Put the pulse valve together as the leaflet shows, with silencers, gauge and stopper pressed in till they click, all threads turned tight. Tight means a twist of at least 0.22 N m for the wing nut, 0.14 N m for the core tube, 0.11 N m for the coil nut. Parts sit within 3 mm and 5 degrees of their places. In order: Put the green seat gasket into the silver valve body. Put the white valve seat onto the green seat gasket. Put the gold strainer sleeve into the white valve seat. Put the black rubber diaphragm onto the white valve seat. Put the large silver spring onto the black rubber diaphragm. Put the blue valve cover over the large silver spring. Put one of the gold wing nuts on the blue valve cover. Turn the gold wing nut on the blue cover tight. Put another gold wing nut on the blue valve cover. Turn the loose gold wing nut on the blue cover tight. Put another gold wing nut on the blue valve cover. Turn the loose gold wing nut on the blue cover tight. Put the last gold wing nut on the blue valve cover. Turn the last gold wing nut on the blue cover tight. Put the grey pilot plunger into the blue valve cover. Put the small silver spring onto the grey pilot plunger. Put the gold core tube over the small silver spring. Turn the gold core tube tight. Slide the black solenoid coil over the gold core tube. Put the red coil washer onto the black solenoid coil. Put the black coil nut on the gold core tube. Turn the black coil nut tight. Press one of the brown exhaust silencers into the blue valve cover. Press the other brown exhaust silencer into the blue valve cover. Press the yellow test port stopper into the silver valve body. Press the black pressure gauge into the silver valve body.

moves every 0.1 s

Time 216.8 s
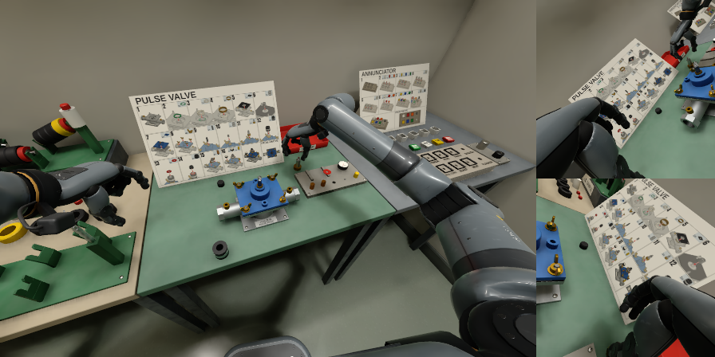C545 R526605395500600500414500552046t517516624i526578625m506578625r487541566e591573308 L428576315502598519491519402046t517496624i527411625m506456575r487460566e389516203 E492545

R515512522
R509506512
hold
hold
hold
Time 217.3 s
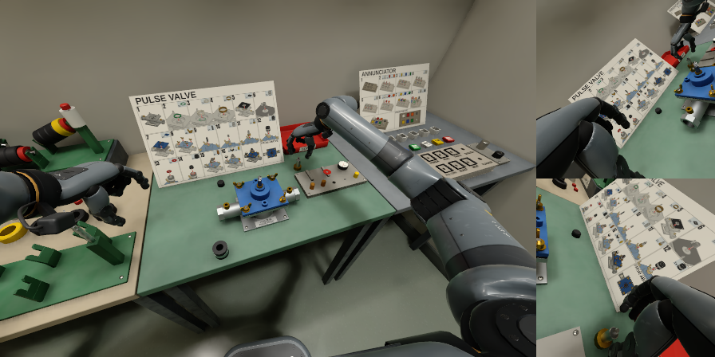C545 R530608402500600501414500552046t517516624i526578625m506578625r487541566e588573311 L428576315502598519491519402046t517496624i527411625m506456575r487460566e389516203 E492545

R500507500
R500515501500500501500
R500522500
R500524500
R500525500
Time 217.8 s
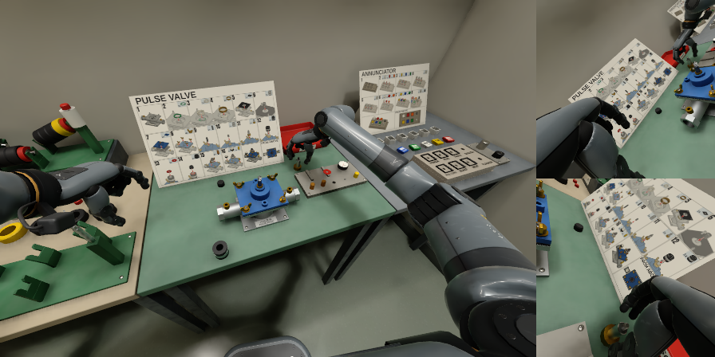C545 R530616402499600501414499552046t517516624i526578625m506578625r487541566e587576310 L428576315502598519491519402046t517496624i527411625m506456575r487460566e388516203 E492545

R500523500
R500518499e499503499
R500513499
R500506500
hold
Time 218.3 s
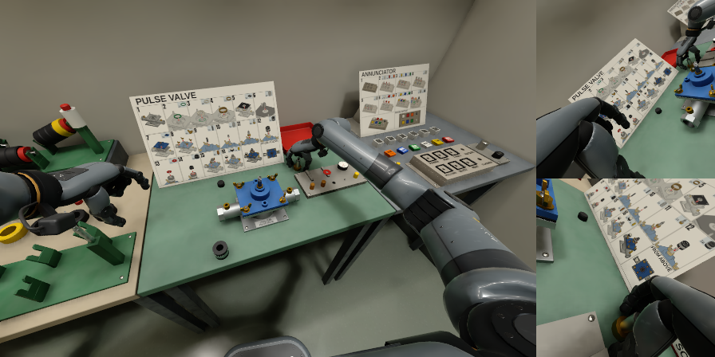C545 R530625402499600501414499552046t517516624i526578625m506578625r487541566e586578309 L428577315502598519491519402046t517496624i527411625m506456575r487460566e388516203 E492545

hold
Rt500504500i500497500m500497500
Rt500510500i499491500m500491500
Rt500513500i499487500m500487500
Rt500504499i500498499m500498499
Rt501509498i500496499m500496498r500500498
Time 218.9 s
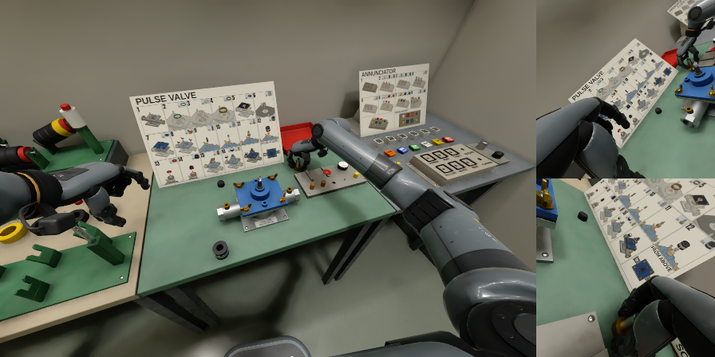C545 R530625402499600501414499552027t517525624i525568625m506569625r487541566e586578309 L428577315502598519491519402046t517496624i527411625m506456575r487460566e388516203 E492545

Rt501514496i500495498m500494497r500500497
Rt501515496i499492498m500492498
Rt501513497r500500497
Rr500500497
hold
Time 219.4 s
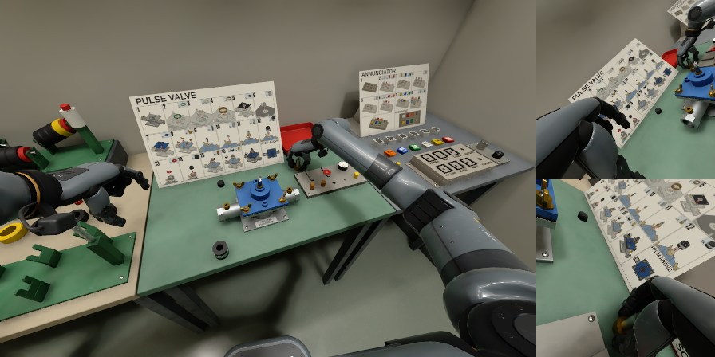C545 R530625402499600501414499552024t517528623i525568624m506569624r487541562e586578309 L428577315502598519491519402046t517496624i527411625m506456575r487460566e388516203 E492545

Rr500500497
hold
R500497500
R499494499r500501497
R495486493
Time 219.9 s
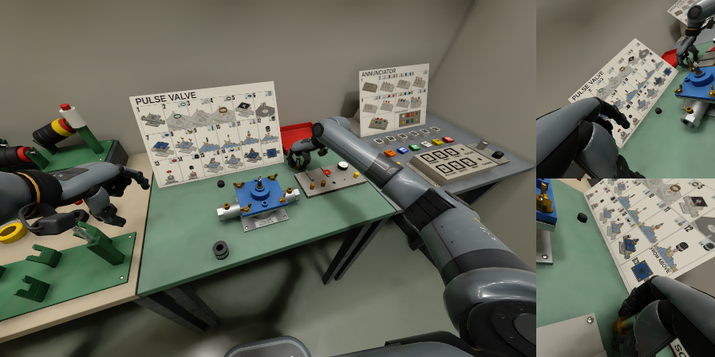C545 R529624401499600501414499552024t517528623i525568624m506569624r487541558e586578309 L428577315502598519491519402046t517496624i527411625m506456575r487460566e388516203 E492545

R490478486
R484471477
R480467470r500501499
R477466466
R476466465
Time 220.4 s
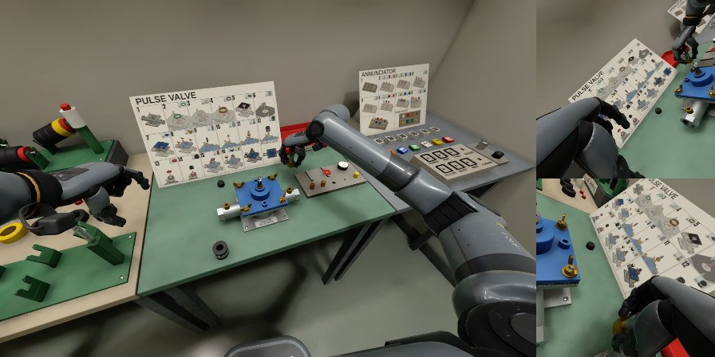C545 R520607387500600501414499552024t517528623i525568624m506569624r486543556e593576305 L428577315502598519491519402046t517496624i527411625m506456575r487460566e388516203 E492545

R475466465
R475466466
R475466466
R476466465
R476467465
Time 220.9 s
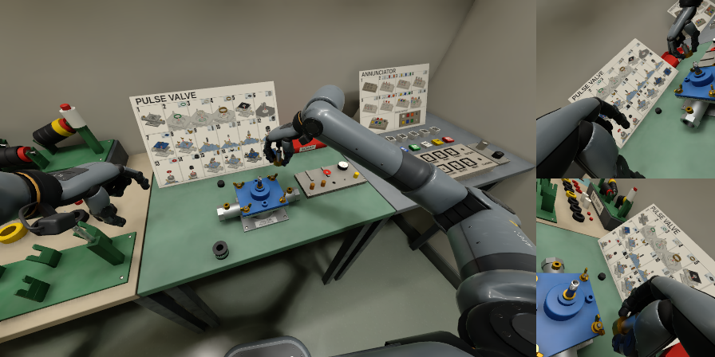C545 R507590367500600501414499552024t517528623i525568624m506569624r486543556e596573305 L428577315502598519491519402046t517496624i527411625m506456575r487460566e388516203 E492545

R475468464
R474474463e496491507
R475482465
R481500474
R489514484
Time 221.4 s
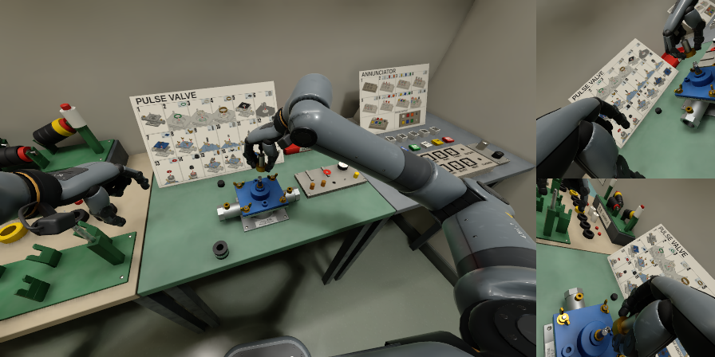C545 R495582351500600501414499552024t517528623i525568624m506569624r486543556e594570308 L428576315502598519491519402046t517496624i527411625m506456575r487460566e389516204 E492545

R496513493
R499505498
hold
hold
hold
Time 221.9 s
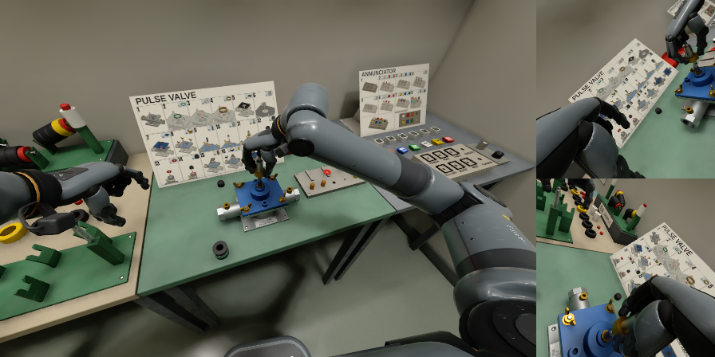C545 R495585349500600501414499552024t517528623i525568624m506569624r486543556e594572307 L428576315502598519491519402046t517496624i527411625m506456575r487460566e389516203 E492545

hold
R500501499501500500500
R499503498503500500500
R499505497504500499500
R499505498
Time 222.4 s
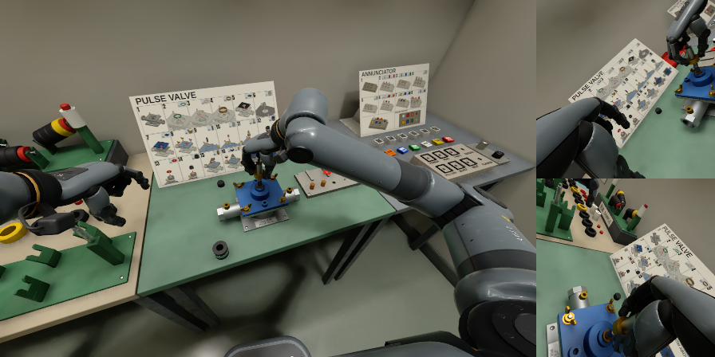C545 R494586349501600505414498552024t517528623i525568624m506569624r486543556e594573307 L428576315502598519491519402046t517496624i527411625m506456575r487460566e389516203 E492545

R500505499
R500504500
R500504500
R500503500
R500502500
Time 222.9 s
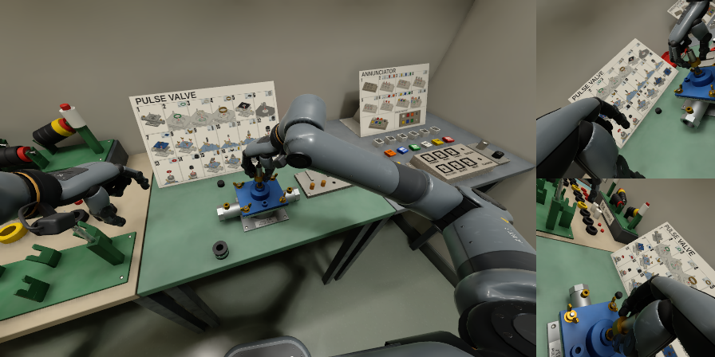C545 R494588349501600505414498552024t517528623i525568624m506569624r486543556e594574306 L428576315502598519491519402046t517496624i527411625m506456575r487460566e388516203 E492545

R500502500
R500503500
R500503500
R500504500
R500505499
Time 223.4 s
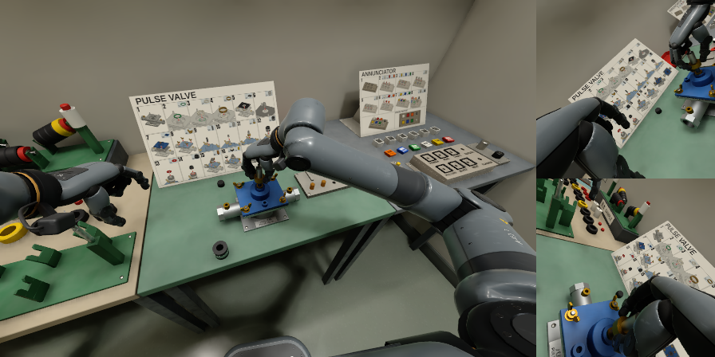C545 R494590349501600505414498552024t517528623i525568624m506569624r486543556e594574306 L428576315502598519491519402046t517496624i527411625m506456575r487460566e389516203 E492545

R500505499
R500504500
R500503500
R500503500t500513497i500494499m500492497
R500502500
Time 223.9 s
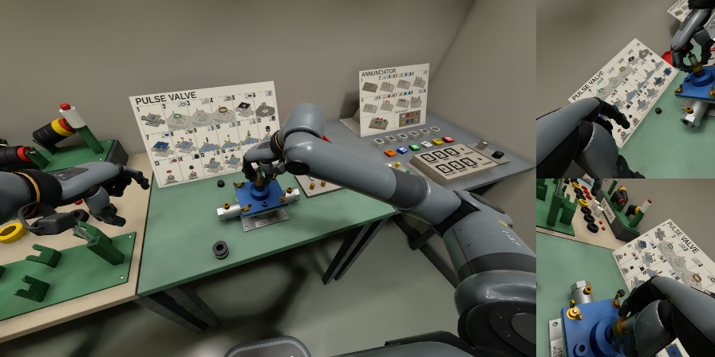C545 R494593349501600505414498552024t516527623i525568624m506569624r486543556e595575305 L428576315502598519491519402046t517496624i527411625m506456575r487460566e389516203 E492545

R500503500
R500504500
R500505500
R500505500
R500505499
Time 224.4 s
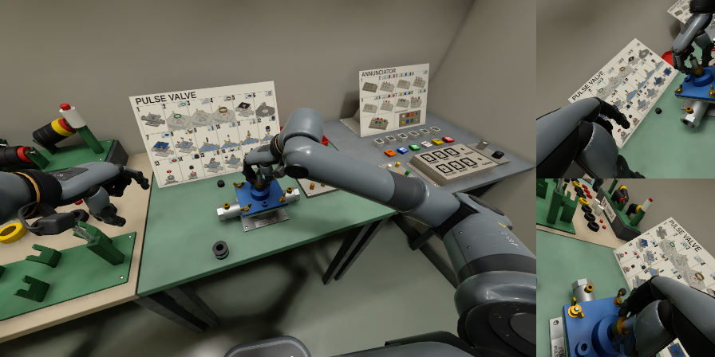C545 R494595349501600505414498552024t516527623i525567624m506569624r486543556e595576304 L428576315502598519491519402046t517496624i527411625m506456575r487460566e389516203 E492545

R501504499
R501503500
R500502500
R500499500
hold
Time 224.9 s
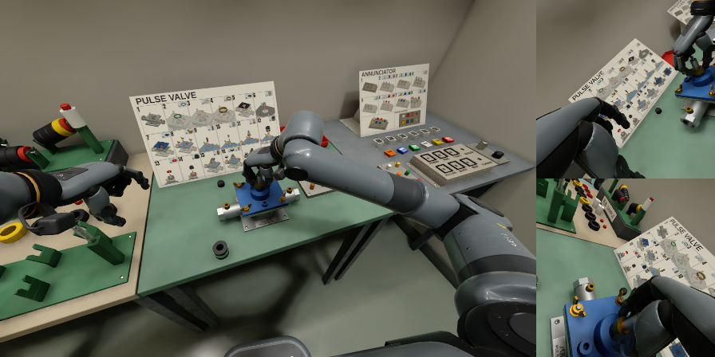C545 R494596349501600505414498552024t516527623i525568624m506569624r486543556e595577304 L428576315502598519491519402046t517496624i527411625m506456575r487460566e389516203 E492545

Rt502513496
hold
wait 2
R500499500501523501500t502515496i500493499m500491497
R499500500501546502500t503517495i500492498m500490496
R499500500501555502500t502519495i499491498m500489496
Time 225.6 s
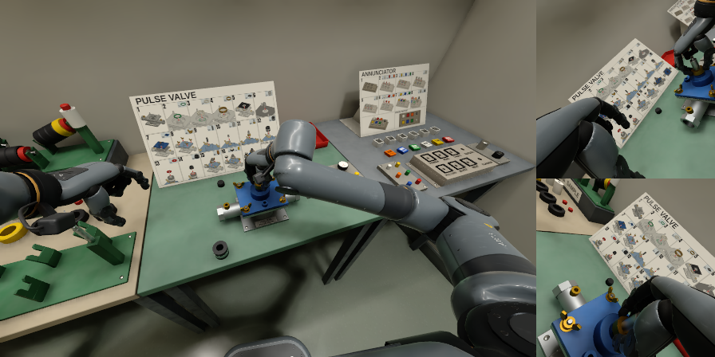C545 R494596349501600505444496583024t517528623i525568624m506569624r486543556e592579305 L428576315502598519491519402046t517496624i527411625m506456575r487460566e388516203 E492545

R499499500501555502500
R499499500501550502500t502518495m500488496
R499499500501544502500
R498499499500539502500e475475522
R499499499500535501500e491432533
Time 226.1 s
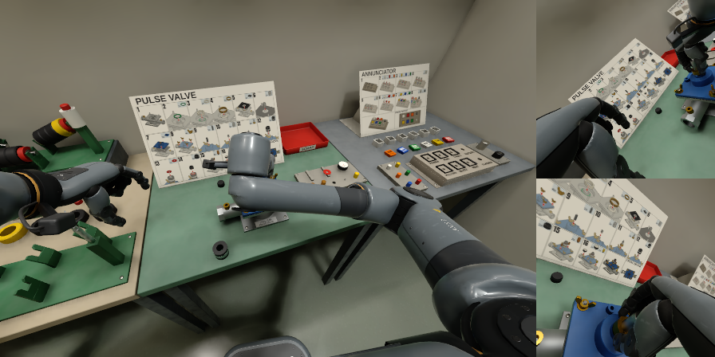C545 R493596349500600505525495597023t516529623i525568625m506570625r486543556e574581313 L428577315502598519491519402046t517496624i527411625m506456575r487460566e388516203 E492545

R500499500500534501500e491415531
R501499500500534501500e482423521
R501499500500541502500e472431513 Le500500501
R501499500500549503500e463440507
R501498500500537502500e473462502
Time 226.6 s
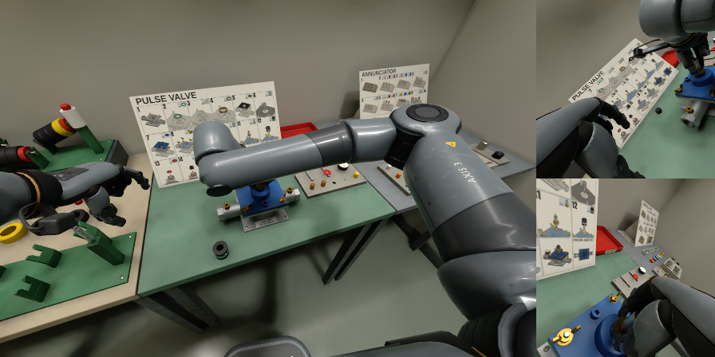C545 R494596350501600505584496555023t517529623i525568625m506569624r486543556e563542323 L428577315502598519491519402046t517496624i527411625m506456575r487460566e389516203 E492545

R501498499500515501500
hold
R501498498500500500500
hold
R500499499
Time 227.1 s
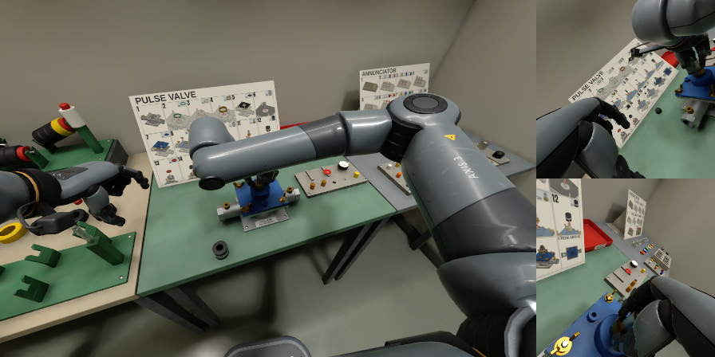C545 R494596350501600505587496549023t518528623i525568625m506568624r486543556e560538323 L428576315502598519491519402046t517496624i527411625m506456575r487460566e389516203 E492545

hold
hold
hold
R500499499500500500500
hold
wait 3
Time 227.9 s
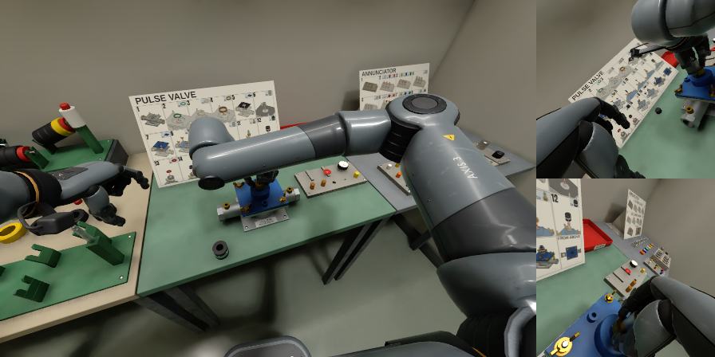C545 R493596350501600505587496548023t518528623i525568625m506568624r486543556e559538323 L428576315502598519491519402046t517496624i527411625m506456575r487460566e389516203 E492545

R500499499500498500500t500510498i500494499m500494498e502495499
R500499498500497501500t500501500i500499500m500499500e501492499
R500499498500495500500t500499500i500501500m500501500e502491499
R500499499500490500500t500499500i500502500m500502500e503487498
R500499499500474499500t500498500i500502500m500502500e516483495
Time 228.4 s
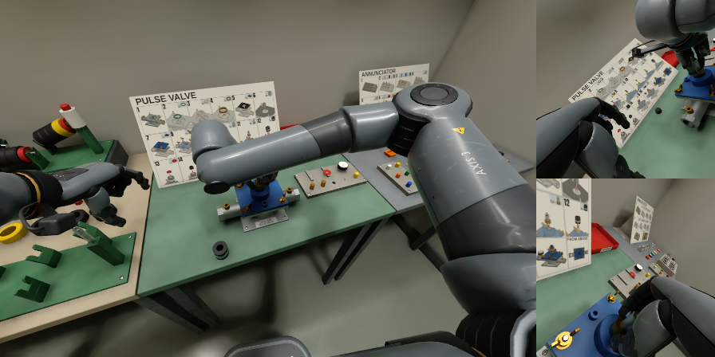C545 R493596350501600505580496560028t518526624i526570625m506571625r486543556e560534322 L428577315502598519491519402046t517496624i527411625m506456575r487460566e389516203 E492545

R500499499499457498500t500498500i500502500m500502500
R501500498499448498500t499492500i501506500m500507500r500499503e540489489
R502500499500447498500m500508500r500498506
R502500499500447498500m500505500r500498508
R501500499499447498500m500500499e547497478
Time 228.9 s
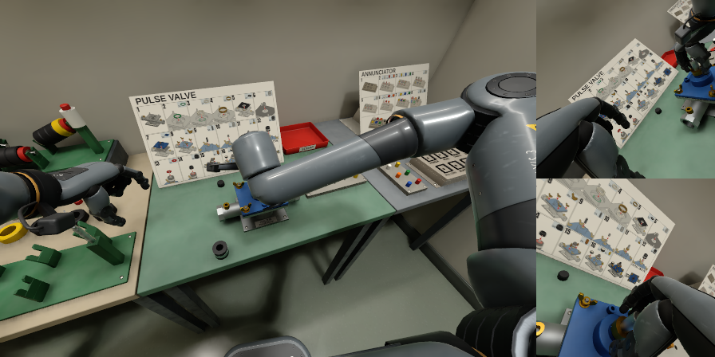C545 R494596349501600505498495600042t517518624i526576625m506578625r487540563e580529317 L428576315502598519491519402046t517496624i527411625m506456575r487460566e388516203 E492545

R501500500499446498500m500498500r500500505
R501499500500447498500t500499500m500498500r500500503
R502500500500451498500e526496481
R502500501499454499500
R501499502499458499500
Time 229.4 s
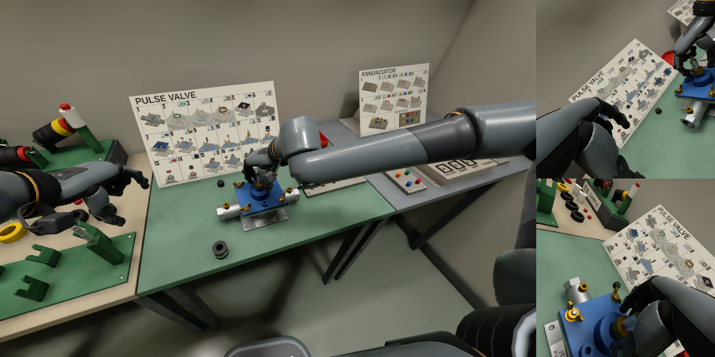C545 R494596349502600505419498559042t517518624i526576625m506576625r487540566e597526306 L428576315502598519491519402046t517496624i527411625m506456575r487460566e388516203 E492545

R501499502499463499500
R500499502500466499500
R500500502500465498500e494505507
R500500501500463498500e494525513
R500500500499461498500e493536516
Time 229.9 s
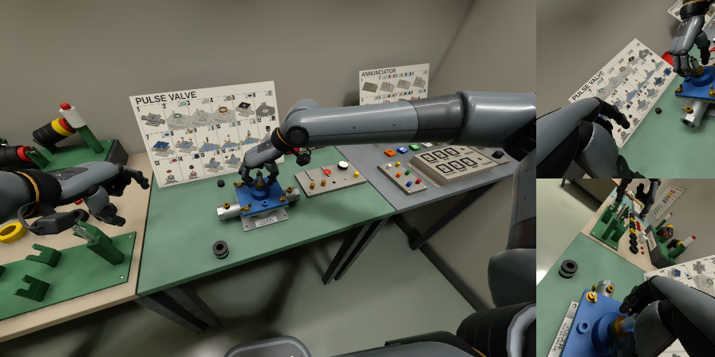C545 R494596349501600506400501496042t517518624i526576625m506576625r487540566e595527308 L428576315502598519491519402046t517496624i527411625m506456575r487460566e389516203 E492545

R501501500499456498500
R501500500499451497500
R499500499499465498500
R499500499499485499500
hold
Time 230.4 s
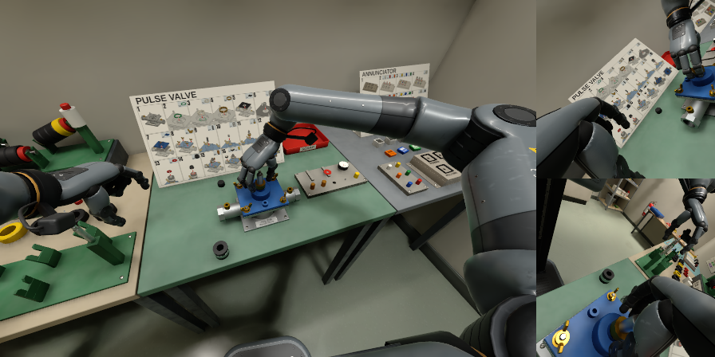C545 R495596349500600505418503443042t517518624i526576625m506576625r487540566e586539316 L428576315502598519491519402046t517496624i527411625m506456575r487460566e389516203 E492545

hold
hold
hold
hold
R499500500
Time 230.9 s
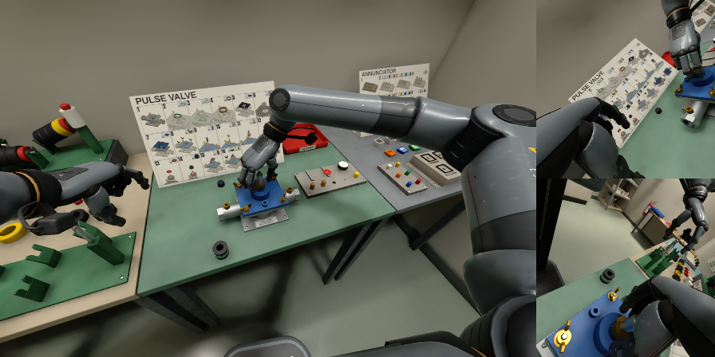C545 R495596349501600505418503443042t517518624i526576625m506576625r487540566e586539316 L428576315502598519491519402046t517496624i527411625m506456575r487460566e389516203 E492545

hold
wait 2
R500501500t500502500i500497500m500498500
R501502500t500507500i499492500m500493500
Rt500512500i499488500m500488500
Rt500503499i500498499m500498499
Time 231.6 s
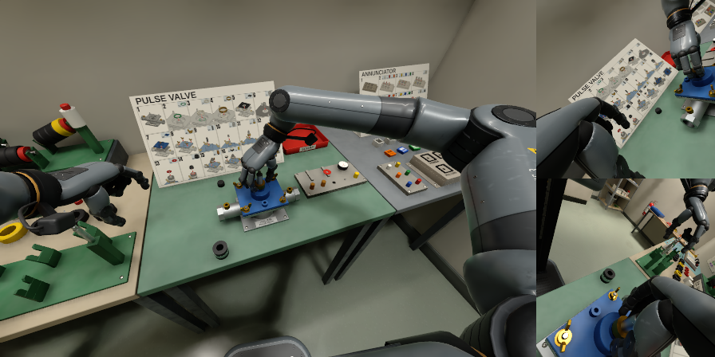C545 R495596349501600505418503443030t517523624i526569625m506570625r487540566e586539316 L428576315502598519491519402046t517496624i527411625m506456575r487460566e389516203 E492545

Rt501509498i500495498m500496498r500500498
Rt501515496i499493497m500494497r500500497
R500500500500501500500t502519495i499490498m500491497
R500500500500502500500t501511498i500494499m500495499r500500497
R500500500500503500500t501511497i499493499m500494499r500500497
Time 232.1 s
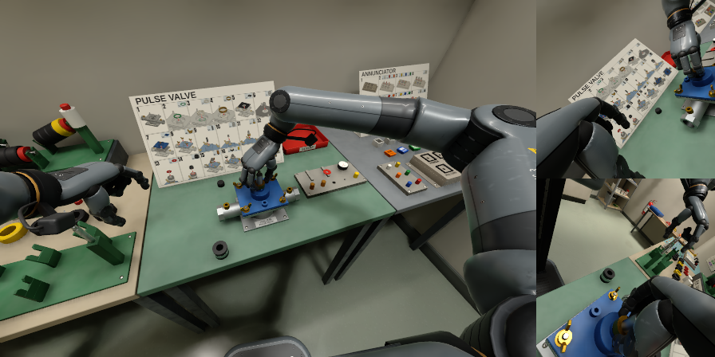C545 R495597349501600505417503444024t517527623i525567624m506568624r487540563e586539316 L428576315502598519491519402046t517496624i527411625m506456575r487460566e388516203 E492545

R500500500500504500500
R500500500501506501500r500500497
R500500500501510501500e508495495
R500500500500526501500
R500500500500542501500r500501498e523480482
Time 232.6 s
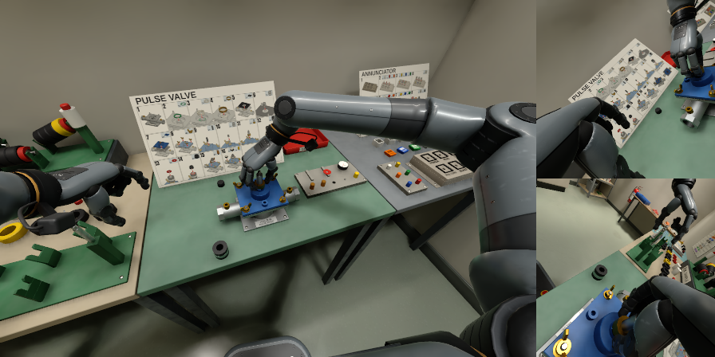C545 R495597349501600505407503464024t517527623i525567624m506568624r487540559e591536313 L428576315502598519491519402046t517496624i527411625m506456575r487460566e389516203 E492545

R500500500501544502500t501513497m500494498r500501498e520474481
R501500500501540503500t502515496i499492498m500493497
R501500500501537502500t502517496i499491498m500492497r500501499
R500500500500536502500t502517495i499490497m500491497r500501499e505488492
R500500500500536502500r500501499
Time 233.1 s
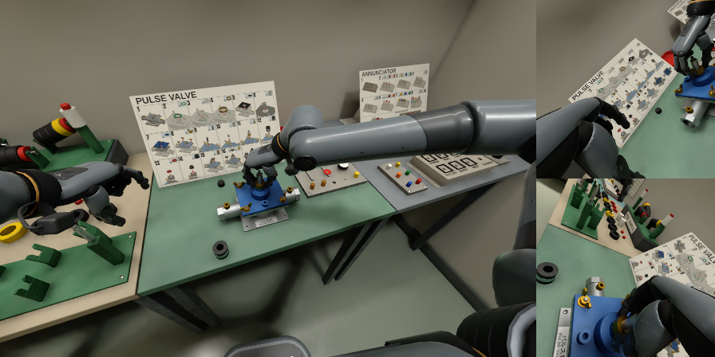C545 R495597349501600505407500537024t517528623i525568625m506568624r487542557e598526306 L428576315502598519491519402046t517496624i527411625m506456575r487460566e389516203 E492545

R499500500501536502500
R499500500501542502500
R499500500501550503500e484510515
R499500501501554503500
R499500501501555503500e461504524
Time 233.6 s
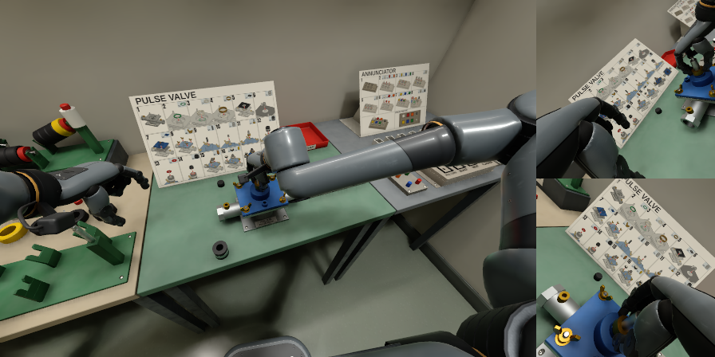C545 R494597349501600504464496593023t517528623i525568624m506568624r486543557e591531311 L428576315502598519491519402046t517496624i527411625m506456575r487460566e388516203 E492545

R499500501501556503500
R499500501501555503500e451502521
R499500501501555502500
R500500500500553502500e450491511
R500499500500537501500e464484504
